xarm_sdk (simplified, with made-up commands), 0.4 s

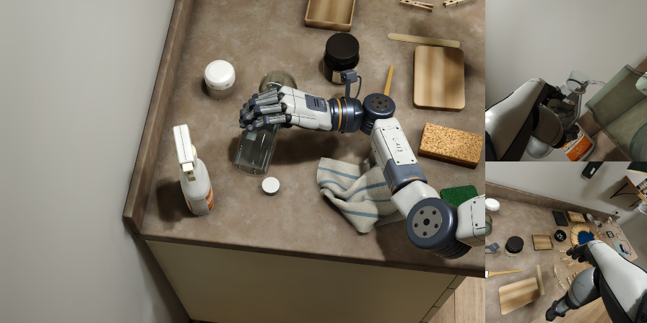R 457 25 343, 0 0 -100, 100 0 0, 96, tips 15 -12 123, 21 106 124, 4 106 125, -13 107 122, -28 104 102. L 557 418 108, 39 79 -47, -39 -32 -86, 33, tips 17 -21 123, 21 -68 124, 4 -70 125, -12 -77 122, -28 -78 110. Camera 58 736 1080, 41 -23 -88, -60 -80 -7
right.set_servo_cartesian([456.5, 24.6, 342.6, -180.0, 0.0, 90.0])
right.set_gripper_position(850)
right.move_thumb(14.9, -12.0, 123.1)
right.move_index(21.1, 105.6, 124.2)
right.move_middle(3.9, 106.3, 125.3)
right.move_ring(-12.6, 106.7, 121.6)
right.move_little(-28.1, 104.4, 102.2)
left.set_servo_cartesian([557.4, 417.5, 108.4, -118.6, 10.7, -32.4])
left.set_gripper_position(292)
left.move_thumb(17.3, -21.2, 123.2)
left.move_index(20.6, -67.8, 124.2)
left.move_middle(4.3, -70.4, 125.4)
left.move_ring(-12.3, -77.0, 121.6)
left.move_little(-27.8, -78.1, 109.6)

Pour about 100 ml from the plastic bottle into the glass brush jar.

right.set_servo_cartesian([456.3, 24.5, 342.8, -180.0, 0.0, 90.0])
left.set_servo_cartesian([556.5, 417.4, 113.2, -118.0, 13.1, -32.2])
left.set_gripper_position(160)
left.move_thumb(17.1, -44.1, 118.1)
left.move_index(20.6, -55.9, 122.2)
left.move_middle(4.4, -62.7, 123.0)
left.move_ring(-11.8, -75.1, 120.8)
left.move_little(-27.5, -76.6, 109.6)
